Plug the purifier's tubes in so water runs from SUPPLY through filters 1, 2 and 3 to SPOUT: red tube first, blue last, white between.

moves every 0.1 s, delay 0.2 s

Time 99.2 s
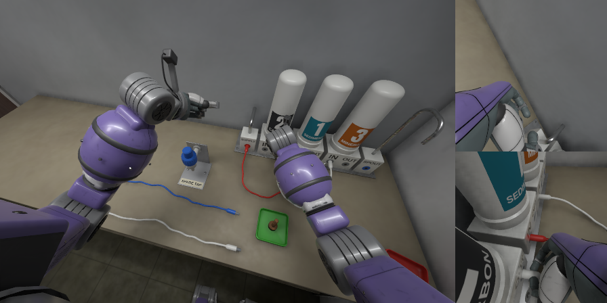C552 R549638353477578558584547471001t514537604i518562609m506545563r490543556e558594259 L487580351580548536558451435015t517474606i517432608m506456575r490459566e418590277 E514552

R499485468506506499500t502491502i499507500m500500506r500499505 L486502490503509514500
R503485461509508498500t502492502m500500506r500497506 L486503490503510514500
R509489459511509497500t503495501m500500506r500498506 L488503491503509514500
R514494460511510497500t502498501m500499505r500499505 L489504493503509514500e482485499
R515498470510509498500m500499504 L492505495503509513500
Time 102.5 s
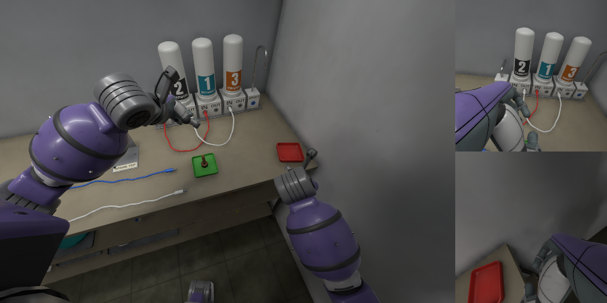C552 R557628326495561579579551467015t517526607i517568608m506543574r490540566e562605229 L476584344560577521551484415015t517474606i517432608m506456575r490459566e404579276 E514552

hold
hold
hold
hold
R500500499
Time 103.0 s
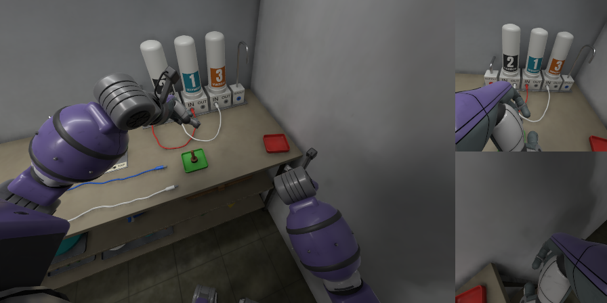C552 R557628325495561579580550466015t517526607i517568608m506543574r490540566e562605228 L476584343560577521551483415015t517474606i517432608m506456575r490459566e404579275 E514552

hold
hold
hold
L495507495500501501500
L489515490501501502500
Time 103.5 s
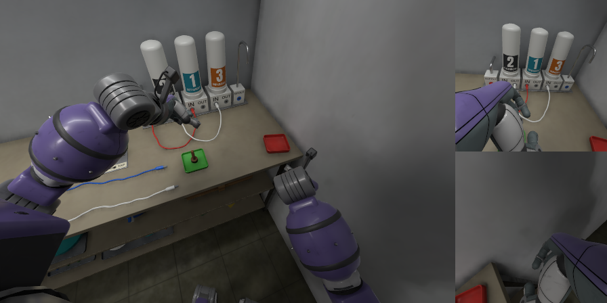C552 R557628326495561579579550466015t517526607i517568608m506543574r490540566e562605229 L476584343560577521551483415015t517474606i517432608m506456575r490459566e404579276 E514552

L483523485501502503500
L480528482501503504500
L477533479501503505500
L476535478501503505500
L476537478501503505500e477483463
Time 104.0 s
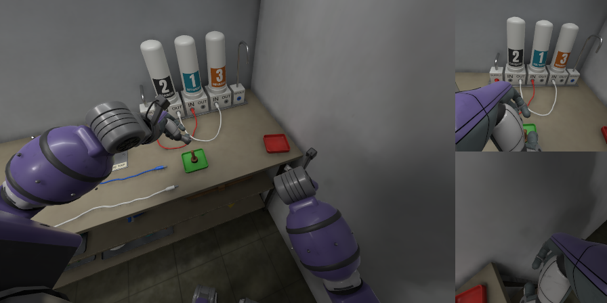C552 R557628326495561579579551466015t517526607i517568608m506543574r490540566e562605229 L466599334556581520548488413015t517474606i517432608m506456575r490459566e393576261 E514552

L476537479501503505500
L476538479501503505500
L476539479501503505500
L477539479501503505500
L478540479501503505500e498496472
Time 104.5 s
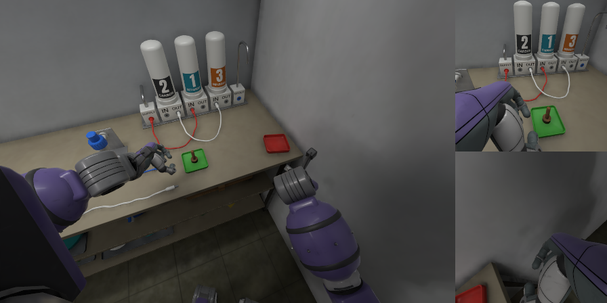C552 R557628326495561579579551466015t517526607i517568608m506543574r490540566e562605229 L454617324550585518544494410015t517474606i517432608m506456575r490459566e384569242 E514552

L481537482501503505500e501500477
L484535485501503505500e504504481
L489529490501502504500e505507487
L494523494501502503500
L497513498500501502500
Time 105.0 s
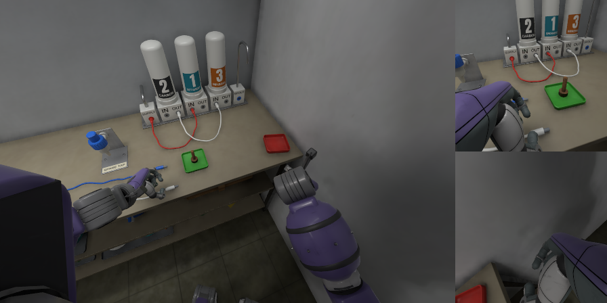C552 R557628326495561579579550466015t517526607i517568608m506543574r490540566e562605229 L445636315544588517539499408015t517474606i517432608m506456575r490459566e385569231 E514552

hold
hold
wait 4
L499500501
hold
hold
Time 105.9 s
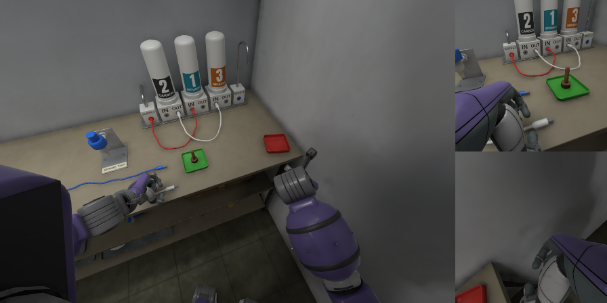C552 R557628326495561579579550466015t517526607i517568608m506543574r490540566e562605229 L444639314542589517538500407015t517474606i517432608m506456575r490459566e386570230 E514552

hold
L503508508500502500500
L506517515500503501500
L507519515
L505517510
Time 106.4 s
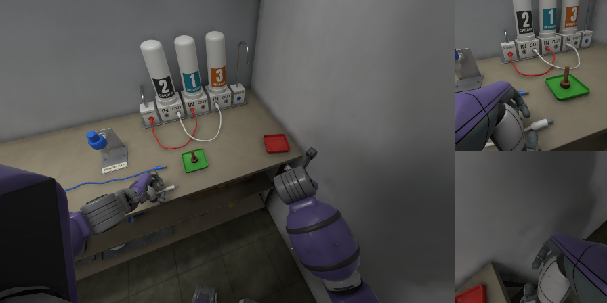C552 R557628326495561579579550466015t517526607i517568608m506543574r490540566e562605229 L445644319542589516535500406015t517474606i517432608m506456575r490459566e388573233 E514552

L503513504
L502510501
hold
L500502500
L500502500500500500500t500497500i500503500
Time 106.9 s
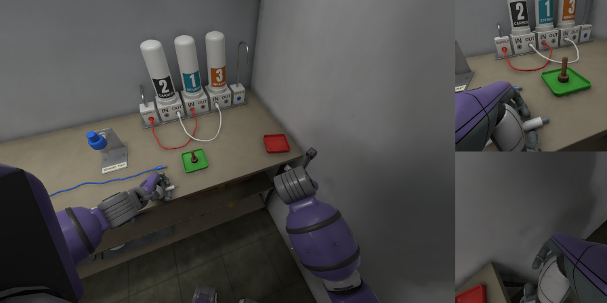C552 R557628326495561579579550466015t517526607i517568608m506543574r490540566e562605229 L446649321542589516535500406015t517474606i517432608m506456575r490459566e391579235 E514552

Lt500495500i500505500
hold
Li501505500
Li501505500
Lt500498500i501505500
Lt500498500i500505500
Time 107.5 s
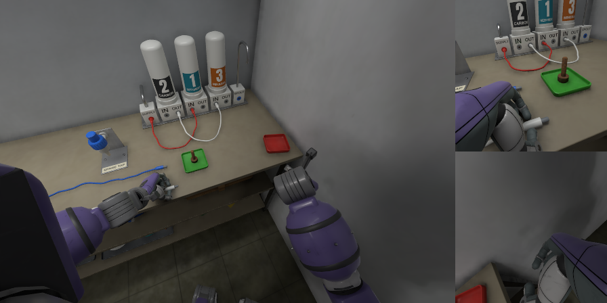C552 R557628326495561579579550466015t517526607i517568608m506543574r490540566e562605229 L447649321542589516535500406006t518469606i518440608m506456575r490459566e391579235 E514552

Lt500497500i500505500
Lt500501500i499500500
Lt500495498i501504497m500500498r500500499
Lt501490495i502509494m500500497r500500497
Lt501486494i503512493m500500497
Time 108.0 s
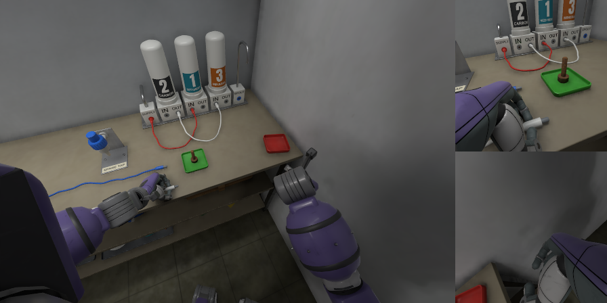C552 R557628326495561579579550466015t517526607i517568608m506543574r490540566e562605229 L447649321542589516535500406004t518468606i518442607m506456574r490459566e391579235 E514552

Lt501490495i502510494m500500497r500500497
Lt500493498i500508497m500500497r500500497
Lt500492497i498509496m500500497
Lt500494498i500508497m500500497r500500497
Lt501492496i501509495m500500497
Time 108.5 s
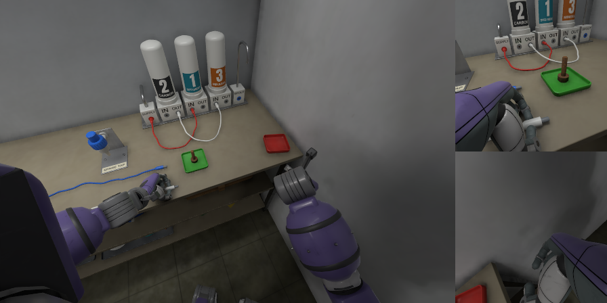C552 R557628326495561579579550466015t517526607i517568608m506543574r490540566e562605229 L447649321542589516535500406001t518466606i519443607m506456569r490459561e391579235 E514552

L499501499t501488494i502512493m500500497r500499497
L499498499500499500500t503480488i505519487m500500497
L499495500500497499500t504473481i505526479m500499498
L500491501499491499500t505474481i502524480m500499498r500499498
L501488500499485498500t504476484i504522484m500499498e511511490
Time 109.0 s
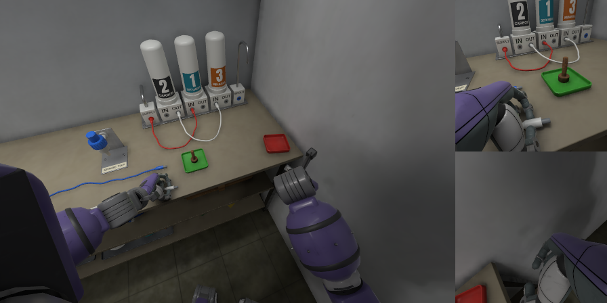C552 R557628326495561579579550466015t517526607i517568608m506543574r490540566e562605229 L446648321542589517537500407001t517465606i519444607m506456565r490458558e391579234 E514552

L501486500499482498500t503481489i504519488m500500497r500499498e514514488
L501484500499481498500t502485492i503516491m500499497r500499498e517516490
L501483501498481498500m500499499
L501483502498481498500r500499500
L502484502499482499500t503481489i504518488m500500501
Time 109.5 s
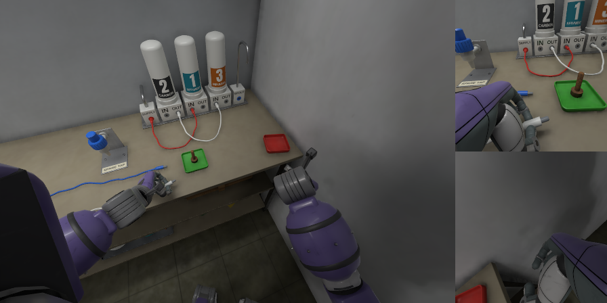C552 R557628326495561579579550466015t517526607i517568608m506543574r490540566e562605229 L446639321538588529567495426002t517465606i519443608m506454561r490457554e399586229 E514552

L502484503499482499500t503484491i503516490
L502484504498482498500
L502484505498482498500
L503485505498482498500t502486492i503514491e526517513
L504485506499481498500t502484491i503516490e527516517
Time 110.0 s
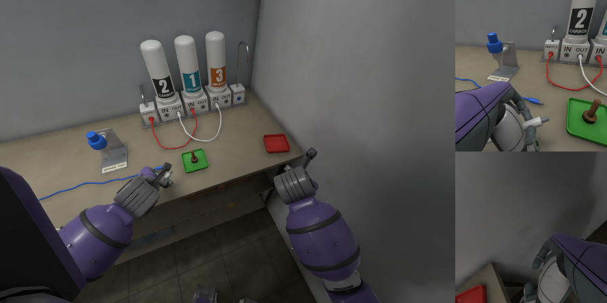C552 R557628326495561579580550466015t517526607i517568608m506543574r490540566e562605229 L447631323530588538588491453002t518465606i519443608m506454562r490456555e412596230 E514552

L504487506499481499500
L503489506498482499500t503486492i503514491
L503491506498484498500
L503494505499486498500
L502497503499491499500
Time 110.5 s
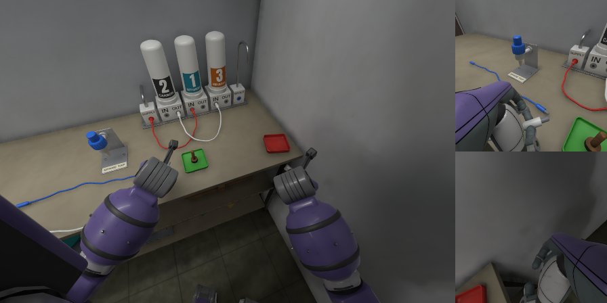C552 R557628326495561579579550466015t517526607i517568608m506543574r490540566e562605229 L448625327520588543598486483002t518466606i518443608m506454562r490456555e427604239 E514552

hold
hold
hold
hold
hold
L499501500
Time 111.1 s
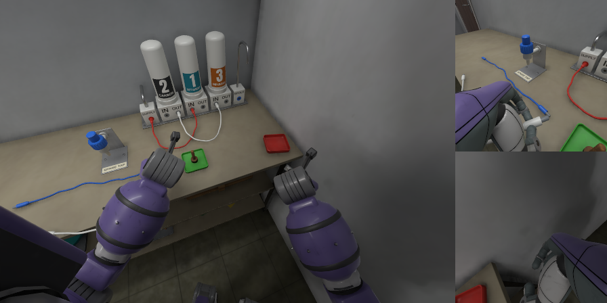C552 R557628326495561579579550466015t517526607i517568608m506543574r490540566e562605229 L449624327518588544598486488002t518466606i518443608m506454562r490456555e431605242 E514552

hold
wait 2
B503502497
B511508490
B523515478
B535522468
